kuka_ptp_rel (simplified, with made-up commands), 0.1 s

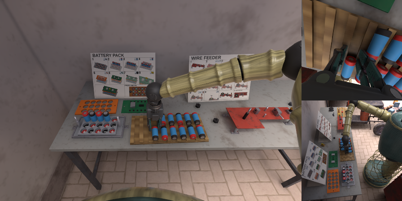R joints 106 15 61 110 101 63 73, 596 98 34, -5 -2 -100, 25 -97 0, 36. Torso joints 633. Base. Camera 131 17 667, 71 16 -68, 21 -98 0

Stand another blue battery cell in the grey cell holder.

GRIP(19.9)
